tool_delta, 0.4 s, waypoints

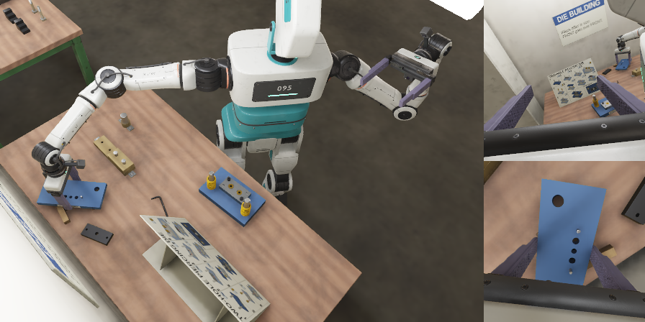R -523 1251 632, 0 100 1, -6 1 -100, 100. L 473 792 769, -75 15 -64, -60 22 77, 128. Base. Camera 1283, 6 84 54, 100 -7 0

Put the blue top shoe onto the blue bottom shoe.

R521499446499500489490 L499500497500500500500 B500500500
